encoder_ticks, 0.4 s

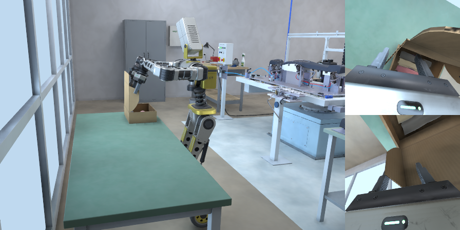R joints 88 35 -77 107 -113 96 76, 498 -125 225, 42 -5 -91, 13 99 0, 70. L joints 92 32 -82 107 69 -97 84, 489 112 225, 42 9 -91, 21 -98 0, 70. Torso joints 455. Base. Camera 686 2169 580, -22 -94 -25, -98 22 2
3051,2444,1171,3264,766,3142,2908,70,3094,2414,1120,3268,2834,946,3005,70,455,0,0,2048

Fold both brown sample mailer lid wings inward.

3042,2485,1182,3282,783,3097,2790,70,3085,2459,1131,3297,2843,991,2891,70,455,0,0,2048
